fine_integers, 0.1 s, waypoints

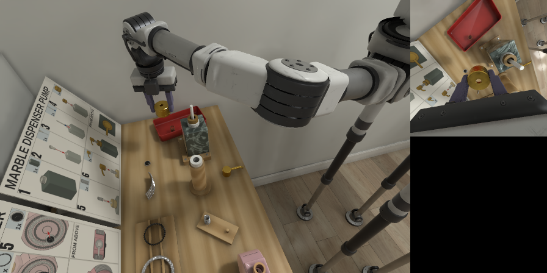R 807 1 204, -2 0 -100, -100 -4 2, 44. Base. Camera 604 512 644, 11 -67 -74, -99 -10 -6
80739,72,20393,22641,-21650,-255,4400,0,0,0

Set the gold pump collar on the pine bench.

86363,521,14800,21340,-23061,-150,3431,30,-12,8
